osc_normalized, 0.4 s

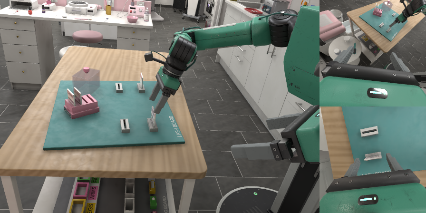R 594 -273 109, 33 -11 -94, -29 -96 1, 78. L 657 200 313, 20 -78 -59, -96 -28 5, 110. Camera 1009 443 573, -45 -74 -50, -88 47 10

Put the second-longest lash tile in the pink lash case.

[0.011, -0.001, -0.019, 0.000, 0.000, 0.000, -0.42, 0.000, 0.000, 0.000, 0.000, 0.000, 0.000, -1.00]
